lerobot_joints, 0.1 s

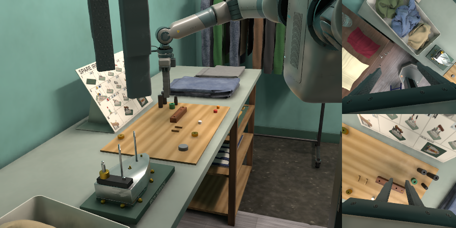R joints 80 76 -97 91 -92 73 13, 522 -594 109, 0 1 -100, 3 -100 -1, 44. L joints 135 75 -105 110 -69 112 -112, 443 478 471, 0 0 -100, 50 -86 0, 128. Torso joints 783. Base. Camera 338 870 565, 11 -93 -35, -99 -10 -4
{"right_j1.pos": 79.8, "right_j2.pos": 76.1, "right_j3.pos": -97.3, "right_j4.pos": 90.6, "right_j5.pos": -92.1, "right_j6.pos": 72.8, "right_j7.pos": 13.2, "right_grip.pos": 34, "left_j1.pos": 134.5, "left_j2.pos": 74.7, "left_j3.pos": -105.0, "left_j4.pos": 110.0, "left_j5.pos": -68.8, "left_j6.pos": 112.0, "left_j7.pos": -111.9, "left_grip.pos": 100, "t1.pos": 782.6, "forward.pos": 0.0, "left.pos": 0.0, "turn_left.pos": 0.0}

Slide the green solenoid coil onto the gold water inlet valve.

{"right_j1.pos": 78.0, "right_j2.pos": 77.3, "right_j3.pos": -97.6, "right_j4.pos": 81.9, "right_j5.pos": -89.8, "right_j6.pos": 70.5, "right_j7.pos": -1.0, "right_grip.pos": 34, "left_j1.pos": 134.5, "left_j2.pos": 74.6, "left_j3.pos": -105.0, "left_j4.pos": 109.9, "left_j5.pos": -68.9, "left_j6.pos": 112.0, "left_j7.pos": -111.9, "left_grip.pos": 100, "t1.pos": 782.5, "forward.pos": 0.0, "left.pos": 0.0, "turn_left.pos": 0.0}
